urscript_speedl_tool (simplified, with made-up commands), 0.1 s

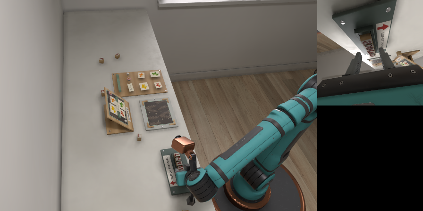R 185 1024 546, -13 75 65, -98 1 -21, 46. Base. Camera 1907, 6 75 66, 100 -8 0

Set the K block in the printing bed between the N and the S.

speedl(in_tool([-0.072, -0.002, -0.159, 0.00, 0.00, 0.00]), a=5)
rq_move(71)
set_base([0.000, 0.000, 0.00])
